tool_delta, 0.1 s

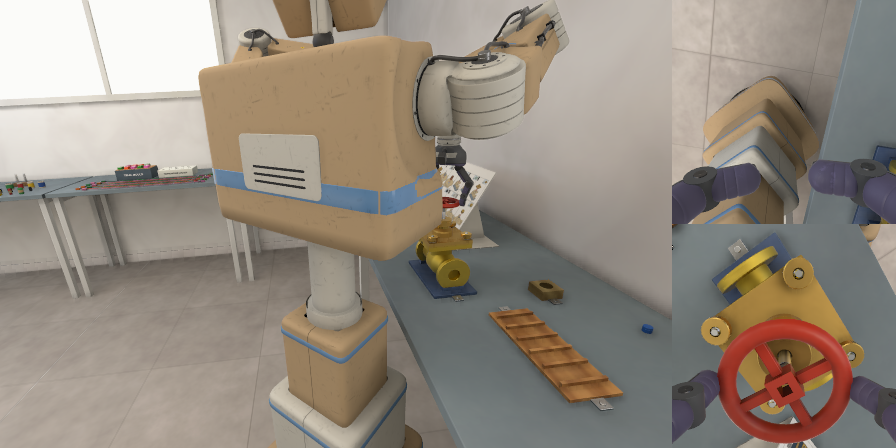R 285 264 895, -1 100 0, -87 -1 50, 76, tips 0 -46 146, 0 46 146. L -18 187 1068, 0 100 0, 95 0 32, 25, tips 0 21 130, 0 -20 131. Base. Camera 504, -2 34 94, 100 5 0

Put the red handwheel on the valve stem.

R500500507500500500486t500529494i500456489 L500500500500500500501t500500500i500501500 B500500500
